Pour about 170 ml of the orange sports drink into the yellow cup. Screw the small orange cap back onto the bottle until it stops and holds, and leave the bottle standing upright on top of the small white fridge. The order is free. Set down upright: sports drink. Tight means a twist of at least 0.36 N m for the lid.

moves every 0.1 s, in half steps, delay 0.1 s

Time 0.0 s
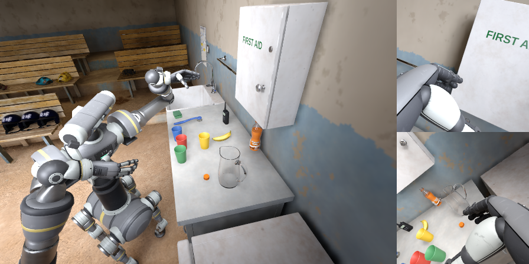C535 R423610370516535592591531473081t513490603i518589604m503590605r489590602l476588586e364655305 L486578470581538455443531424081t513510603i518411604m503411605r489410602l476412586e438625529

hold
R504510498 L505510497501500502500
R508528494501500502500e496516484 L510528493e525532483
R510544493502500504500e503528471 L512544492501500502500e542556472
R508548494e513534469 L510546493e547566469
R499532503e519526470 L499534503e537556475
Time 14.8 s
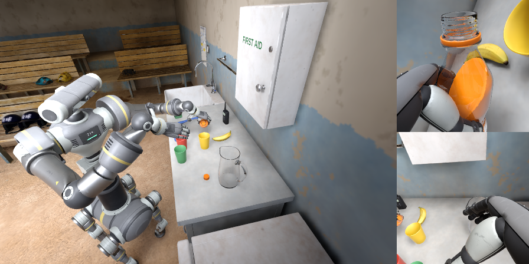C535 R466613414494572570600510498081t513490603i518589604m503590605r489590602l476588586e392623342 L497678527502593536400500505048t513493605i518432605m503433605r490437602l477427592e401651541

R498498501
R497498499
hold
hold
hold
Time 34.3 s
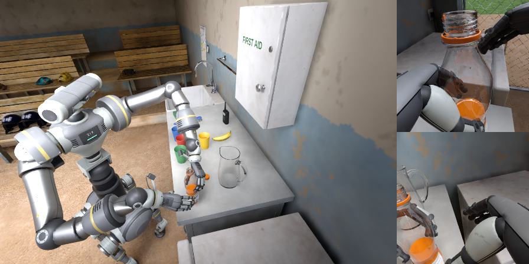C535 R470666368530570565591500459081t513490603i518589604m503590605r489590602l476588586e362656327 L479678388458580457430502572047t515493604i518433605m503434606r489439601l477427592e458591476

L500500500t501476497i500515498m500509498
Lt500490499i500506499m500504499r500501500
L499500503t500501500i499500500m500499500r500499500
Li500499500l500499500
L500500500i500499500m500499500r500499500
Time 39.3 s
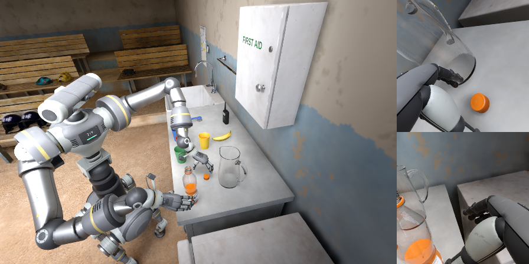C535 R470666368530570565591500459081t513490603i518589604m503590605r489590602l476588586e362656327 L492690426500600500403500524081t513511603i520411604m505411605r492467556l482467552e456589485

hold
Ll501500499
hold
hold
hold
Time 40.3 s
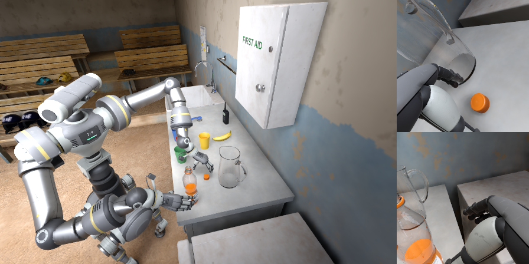C535 R470666368530570565591500459081t513490603i518589604m503590605r489590602l476588586e362656327 L492690426500600500403500524081t513511603i520411604m505411605r491467556l482467550e456589485

hold
hold
hold
hold
hold
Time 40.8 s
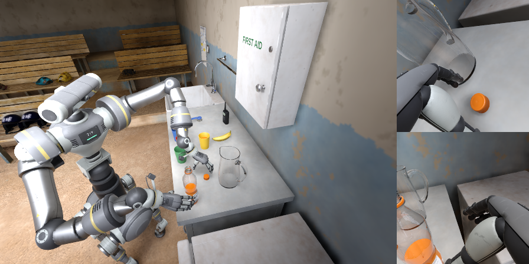C535 R470666368530570565591500459081t513490603i518589604m503590605r489590602l476588586e362656327 L492690426500600500403500524081t513511603i520411604m505411605r491467556l482467550e456589485

hold
hold
hold
hold
hold
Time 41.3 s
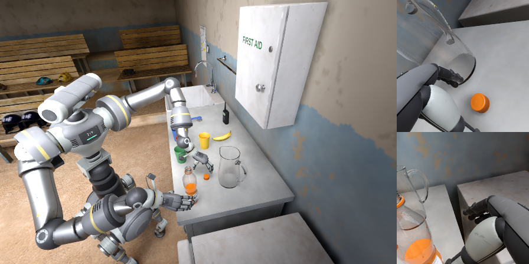C535 R470666368530570565591500459081t513490603i518589604m503590605r489590602l476588586e362656327 L492690426500600500403500524081t513511603i520411604m505411605r491467556l482467550e456589485

hold
hold
hold
hold
hold
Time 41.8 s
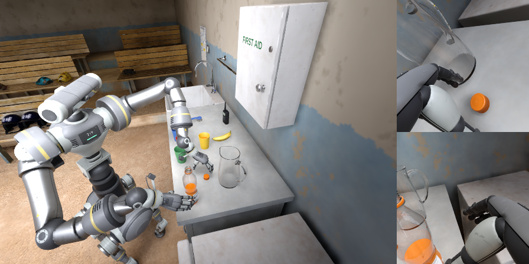C535 R470666368530570565591500459081t513490603i518589604m503590605r489590602l476588586e362656327 L492690426500600500403500524081t513511603i520411604m505411605r491467556l482467550e456589485

hold
hold
hold
hold
hold
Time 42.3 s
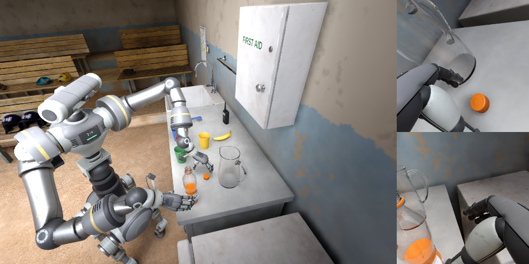C535 R470666368530570565591500459081t513490603i518589604m503590605r489590602l476588586e362656327 L492690426500600500403500524081t513511603i520411604m505411605r491467556l482467550e456589485

hold
hold
hold
hold
hold
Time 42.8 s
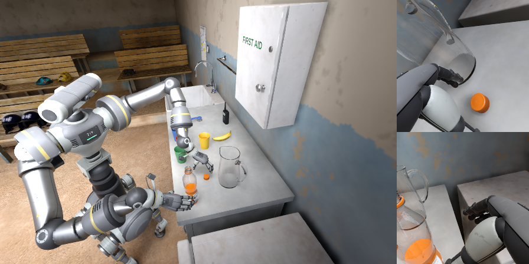C535 R470666368530570565591500459081t513490603i518589604m503590605r489590602l476588586e362656327 L492690426500600500403500524081t513511603i520411604m505411605r491467556l482467550e456589485

hold
hold
R501500502 L500502500t500497501i500502501
R502506513t500502500i500499500r500498500l500499501 L506508499t500491501i500507501m500504499
R504512525t500509502i500496501m500497500 L513514495t500488501i500510501m500507500
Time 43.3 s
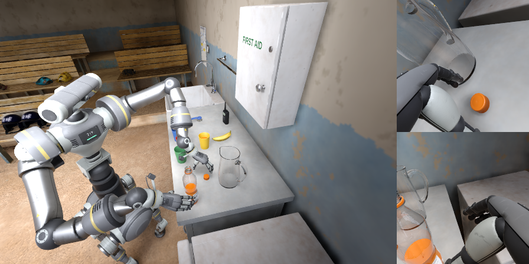C535 R470666368530570565591500459081t513490603i518589604m503590605r489590602l476588586e362656327 L492691426500600500403500524081t513510603i520411604m505411605r491467556l482467550e456589485

R508520538t500503501i500498501 L523524493t500488500i500511500m500509500
R511526548t500499500i500501500m500499500 L525532492t500489500i500510500m500510500
R515528553i500501500 L519538493t500494500i500504500m500511500
R517526552 L509540495t500495500i500505500m500505500
R519524551 L502534499m500505500
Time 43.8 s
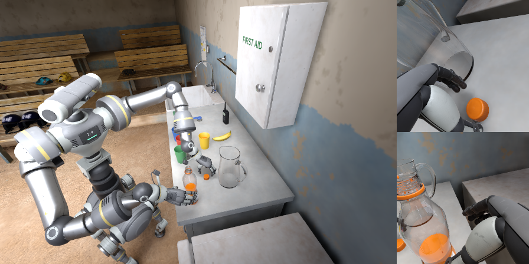C535 R473671378529570565591500459081t513493604i518588605m503588605r490588602l476587586e366659332 L497697424499600500403499524056t513494604i519426605m505424605r491467556l482467550e458595481

R519524551t500499500 L500524500t500496500i500501500m500501500
R518518540 Lt500489500i500503500m500505500r500499498l500500499
R512512528 Lt500501500i501501500m500502500r500499500l499500500
R505506513 L500500500t500503500l500500501
Lr500500501l500500501
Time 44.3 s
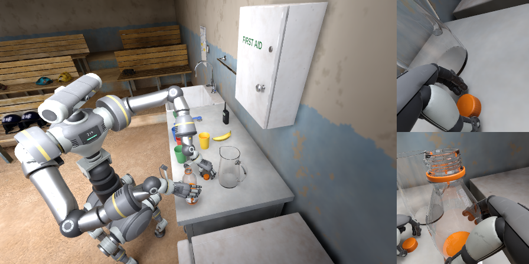C535 R477677390530570565591500459081t513491604i518587605m503588605r490588602l476587586e371662340 L497703424500600500403500525043t513486604i520430605m505430605r492466555l482467550e459599480

hold
hold
hold
Rm500499500l500501500 Lt500499500i500501500m500501500
Rm500496500r500496500l500498501 Lt500495500i500504500m500504500
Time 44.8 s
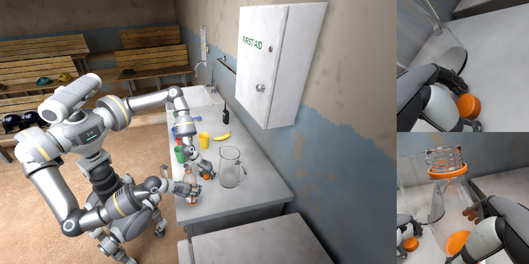C535 R477677390530570565591500459081t513491604i518587605m503588605r490588602l476587586e371663340 L497703424500600500403500524048t513491604i520430605m505430605r492466556l482467551e459599480

Rm500495500r500495500l500497502 Li500505500m500505500
Rm500495500r500495500l500496502 Lt500495500i500505500m500505500
Rm500495500r500495500l500496502 Lt500496500i500505500m500505500
Rm500495500r500495500 Lt500496500i500505500m500505500
Rm500495500r500495500 Lt500496500i500505500m500505500
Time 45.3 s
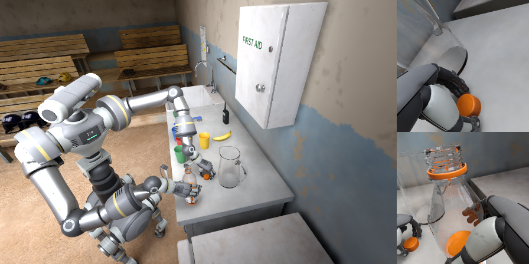C535 R477677390530570565591500459080t513491604i518587605m503581605r490582602l476582589e371663340 L497703424500600500403500524036t513485604i520436605m505436605r492466556l482467551e459599480

Rm500495500r500495500l500496502 Lt500496500i500505500m500505500
Rm500495500r500495500 Lt500501500i500505500m500501500
Rm500495500r500495500l500496501 Lt500495499i499503499m500502499r500500499l501500499
Rm500495500r500495500l500496501 Lt501485497i499505499m500506498r500500498l501500498
Rm500495500r500495500l500494500 Lt502476494i498508498m500510497r500500497
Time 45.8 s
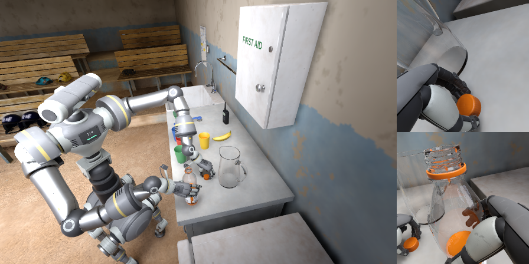C535 R477677390530570565591500459076t513491604i518587605m503573605r490574602l477576591e371663340 L497703424500600500403500524031t512484605i520442606m505440605r492466556l482467550e459599480

Rt500505501i500499500m500499500r500503500l500499500 Li499510497m500510496l501500498
Rt500514503i500494502m500498500l500503500 Lt502478494i499512497m500512496r500500498l501500498
Rt500522503i500490502m500496499 Lr500500498
Rt500522502i500489503m500493499 Lt502478493r500500498l500500498
Rm500491498 Lr500500498l500500498
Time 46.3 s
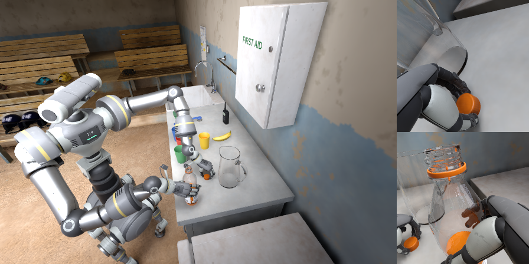C535 R477677390530570565591500459062t513502606i518581606m503572605r490575602l476576591e371663340 L497703424500600500403500524027t513481604i521442605m506441605r492466552l483467547e459599480

Rt500515500i500493501m500488498r500499500l501499500
Ri500492501 Lr500500498l500500498
hold
hold
Rt500513499m500488498r500499500 L498474501m499512496r500499498l500499499
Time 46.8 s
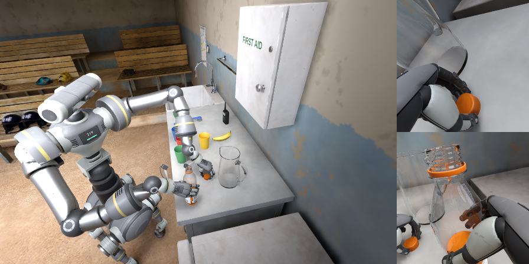C535 R477677390530570565591500459054t513506606i518576607m503570605r490574602l477575592e371663340 L497703424500600500403500524027t513481604i521442605m506441605r492466549l482467544e459599480

R501502497503500501500t500514499r500498500l500499500 L496446504
R498502496504500500500 L491418505
R497502495505500497500t500515499i500495500m501488498r500497500l500497500 L490402503e474434533
R497502495505500497500 L488392495e472440537
R497502495504500498500 L487394488502498499500e473454536
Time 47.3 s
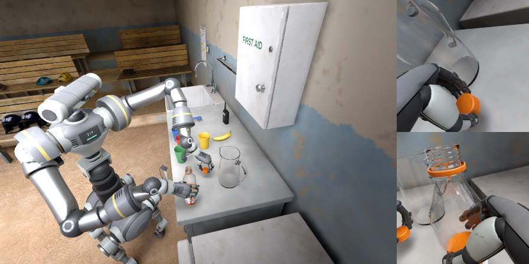C535 R477677389530568567591500459052t513507606i518574607m503569605r490572602l477573592e371663339 L495687425500600500403500524027t513481604i521442605m505441605r492465548l482466543e456588485

R498502496504500498500 L486396476500496500500e475462522
L483398466500494500500e478456505
R501502497 L481400458500492500500e484466495
L481402454500492500500e487472488
L481404454500494500500e491480491
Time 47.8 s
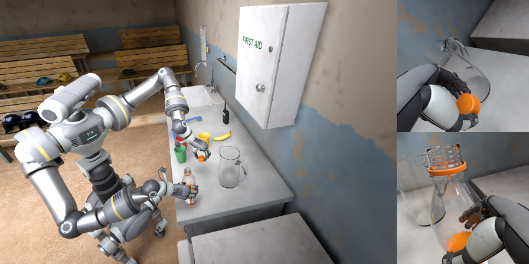C535 R477677389531565569591500459051t513507605i518573607m504569605r490570602l477571592e369664339 L491659418501600500402501520027t513481604i521442605m505441605r492465548l482466543e449576490

Rt498515499i500499500 L481404449500494500500e490474480
L477412442500492500500e500486469
L471422434502492499500e510500461
L461454423e520516443
Re500504500 L457482414e522522428
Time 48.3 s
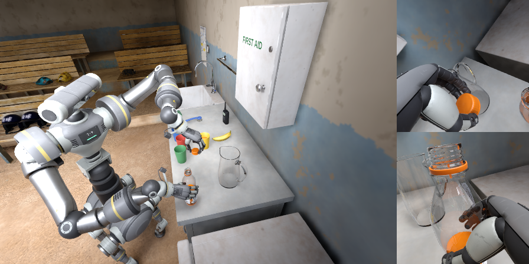C535 R477677389531565569591500459051t514507605i518573607m504569605r490570602l477571592e369664339 L485635403501600500401501513027t513481604i521442605m505441605r492465548l482466543e449572484

L463500427e516518438
L474504448
L486504476498500501500
hold
hold
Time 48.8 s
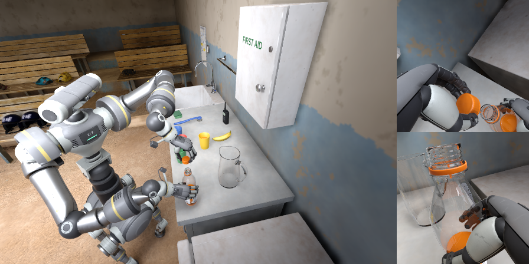C535 R477677389531565569591500459051t514507605i518573607m504569605r490570602l477571592e369664339 L476633388501600500401500513027t513481604i521442605m505441605r492465548l482466543e452575469

Rt497514499
L500500500
Rt497516498i500496499m500486498r500499500
Rr500498500l500498500 L502506499
Rt497517497m500485497r500497500l500497500 L501518497
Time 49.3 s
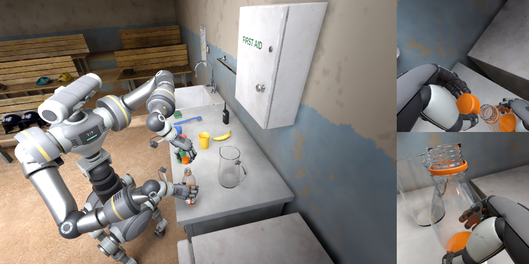C535 R477677389531565569591500459051t513507605i518572607m504569606r490570602l477571592e369664339 L476633387500600500401500513027t513481604i521442605m505441605r492465548l482466543e452575470

L503532496
L502542495
L503542496
L502534499
R500500500 L500522500
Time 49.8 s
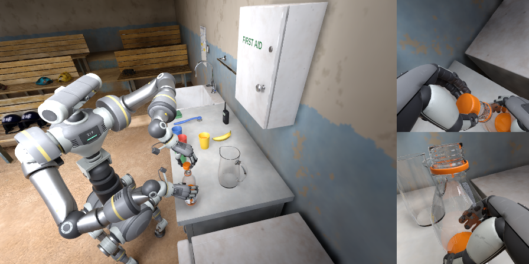C535 R477677389531565569591500459049t512507604i518570606m504568606r490568602l477568592e369664339 L477641387500600500401500513027t513481604i521442605m505441605r492465548l482466543e453578468

hold
hold
Rt499517499 Lt503478493r500499499l500499499
hold
L502502499
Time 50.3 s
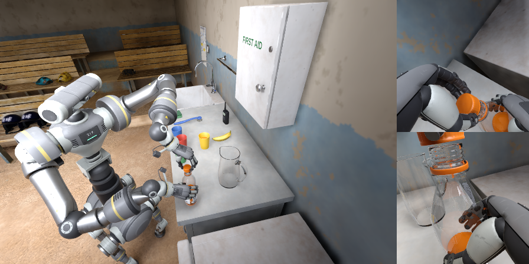C535 R477677389531566569591500459049t512507604i518570606m504568606r490568602l477568592e369664339 L477644387500600500401500513027t513481604i521442605m505441605r492465547l482466543e454579467

L502504499
L500508500500498500500
L500508500
L500510500
L500510500
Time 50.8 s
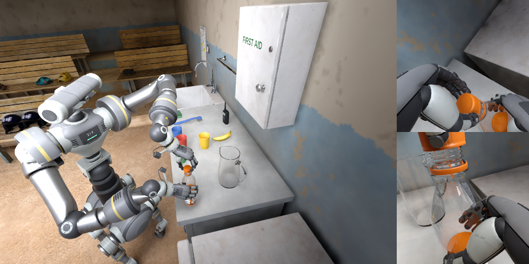C535 R477677389531565569591500459049t512507605i518570606m504568606r490568602l477568592e369664339 L477645387500600500401500512027t514481604i521442605m505441605r492465547l482465542e454579467

L500510500
L500508500
L500508500
L500508500e504510500
L500508500
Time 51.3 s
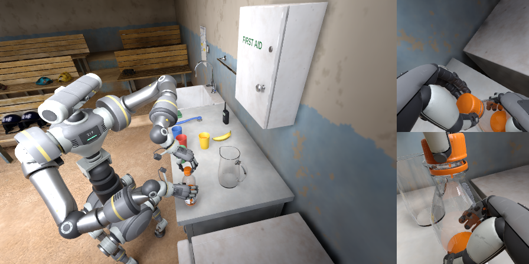C535 R477677389531566569591500459049t512507605i518570606m504569606r490568602l477568592e369664339 L477647387500600500401500512027t514481604i521442605m505441605r492465547l482465542e454580466

hold
Rt500518498r500499500 L502500499
hold
hold
hold
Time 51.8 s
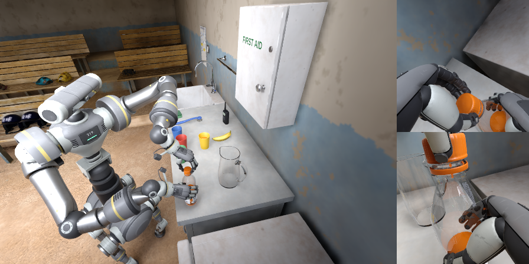C535 R477677389531565569591500459049t512508605i518570606m504569606r490567602l477568592e369664339 L477647386500600500401500512027t514481604i521442605m505441605r492465547l482465542e454581466

hold
Lt501478493i498512496r499499500
L500502500500522500500
L500502500500562500500
L501502502500590500500
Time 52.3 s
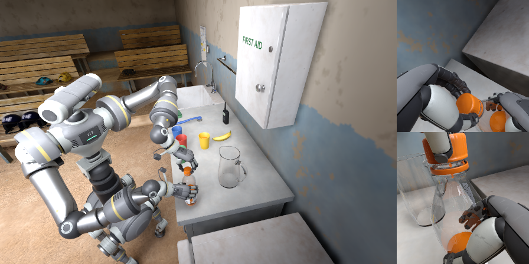C535 R477677389531565569591500459049t512508605i518570606m504569606r490567602l477568592e369664339 L477647386500600500402500518027t513481604i521442605m505441605r491464547l482465542e455581468

L501502502500600500500
L500502500499594498500
L502502499499584498500e501518538
Rt500517498m500485497r500497500 L503500501500578500500
L503500501500574500500
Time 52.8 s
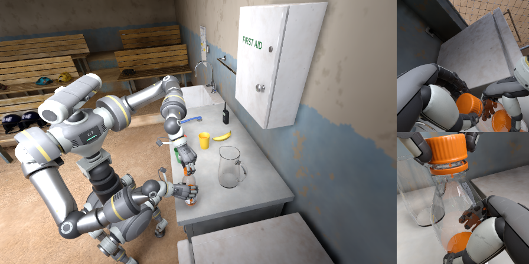C535 R477677389531565569591500459049t512508605i518570606m504569606r490567602l477568592e369664339 L476647387500600500446500584027t513481604i521442605m505441605r491464547l482465542e455586483

L502502499497574499500t500480495i498511498m500510497
L500502500497572499500t499485496i498508498m501508497
L500500500499556498500t499483496i498509498
L500502500500540500500t500481495i498510497m500510497
L499500498500488500500t501479494i499511497
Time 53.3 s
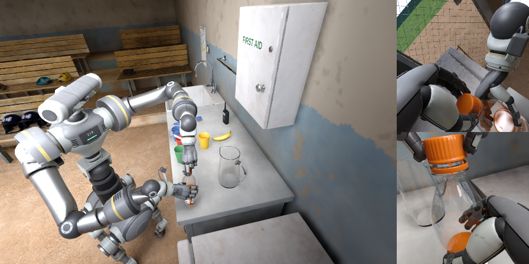C535 R477677389531565569591500459049t513508605i518570606m503568606r489566602l477568592e369664339 L477647387500600499506501600028t513482604i520442605m506441605r491464547l482465542e458596484

Rr500499500 L500500500i499510497
hold
hold
hold
Lt502487498i499506499m500507498
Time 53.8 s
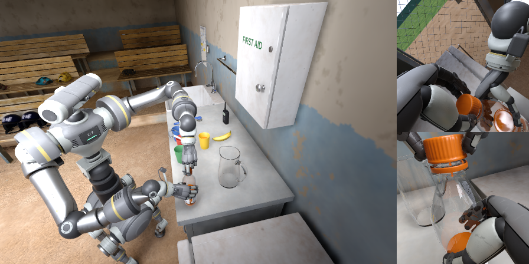C535 R477677389531565569591500459049t513508604i518570606m503568606r489566602l477568592e369664339 L477647387500600499500501600027t511481604i520443605m506441606r491464547l482465542e458594484

Lt500498500i500501500m500501500
Lt500501500i500499500m500499500
hold
Rt498518498 Li500499500m500499500
Lt500501500i500499500m500499500
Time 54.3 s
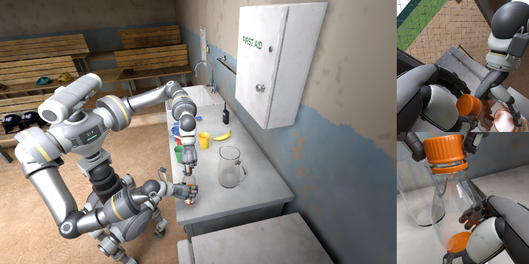C535 R477677389531565569591500459049t513508604i518570606m503568606r489566602l477568592e369664339 L477647387500600499500501600031t510484604i520441605m506439606r491464547l482465542e458594484

Lt500504500i500496500m500496500
hold
Lt501502500i500497500r500500501l500500501
Lt502500500i500498500m500499499r500501504l500501504
L500500500500490500500t502499500r501503504l500501503
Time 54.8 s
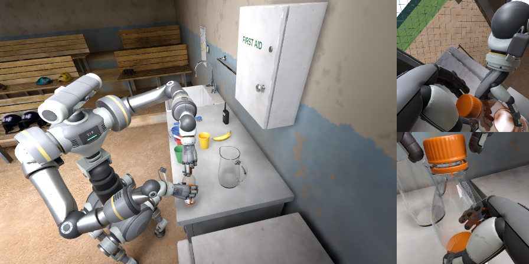C535 R477677389531565569591500459049t513508604i518570606m503568606r489566602l477568592e369664339 L477648387500600499500501600038t510487604i520437605m506435606r491464547l482465543e458594484

L500500500500462500500r500501504l501501505
L500500500500440500500r500499503
L499498498500432500500r500500503l501501503
L499500498501430502500r500500502
L500500500501428502500l500500501e495478480
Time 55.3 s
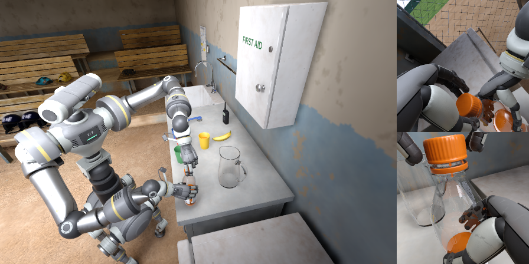C535 R477677389531566569591500459049t513508604i518570606m503568606r489566602l477568592e369664339 L477647387501600500464501593038t512486604i520436605m506435605r492465553l482467549e455585484

L500502500500420500500r500500501l500500501e503496474
L502502499498408501500
L501498497500402500500e497480437
Rt497517498 L499498498500402500500r500501501e501498428
L500500500499430498500e505510448
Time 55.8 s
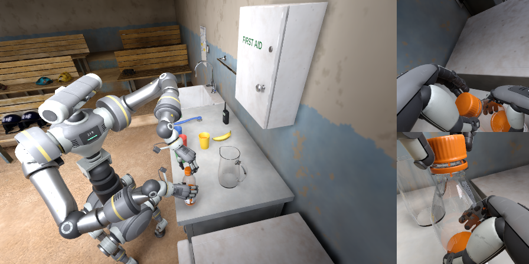C535 R477677388531565569591500459049t513508604i518570606m503568606r489566602l477568592e369664339 L477647387500600500406500534038t512486604i520436605m506435605r492466555l482467550e454580469

L501502502500470500500
hold
L500498500500500500500
hold
Li499501500
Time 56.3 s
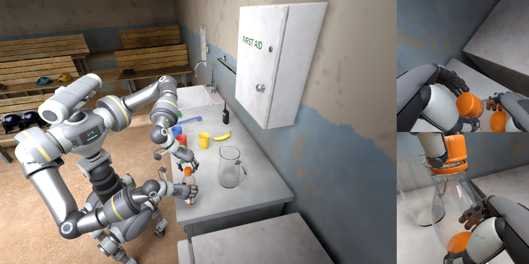C535 R477677389531566569591500459049t512507604i518570606m503568606r489567602l477568592e369664339 L477647387500600500401500512038t512486604i520436605m506435605r492466556l482467550e454581467

L500502500t501496500i499504500m500504500
Lt501495500i500505500m500505500
Li500505500m500505500
Lt500496500i500505500m500505500
Li500502499m500502499
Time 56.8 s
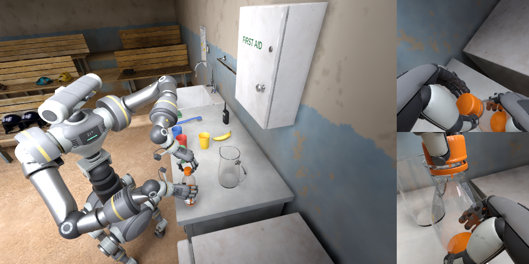C535 R477677389531566569591500459049t512507604i518570606m503568606r489567602l477568592e369664339 L477647387501600500401501512031t513483604i520440605m506439605r492466556l482467550e454581467

Lt501487497i499505498m499505498r500500498l500500498
Rt500518498 Lt502479494i499509498m499509497
Lt502478494i499510498r500500497l501500498
L502500499500528500500t502479494i499512498m500511497l501499498
L502500499500568500500i498512497r500500498
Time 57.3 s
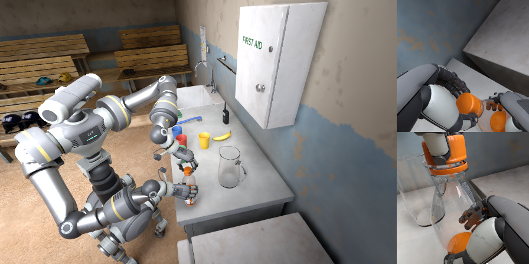C535 R477677389531565569591500459049t512507604i518570606m503568606r489567602l477568592e369664339 L477647387501600500401501512027t513480604i520441605m505440605r492467554l482467548e454581467

L501502502500594500500r500500498l500500498
L501502502500600500500r500500498l500500498
L500502500500592500500
L502500499500582500500t500478493r500500498l500500498e500516536
L500500500498576501500
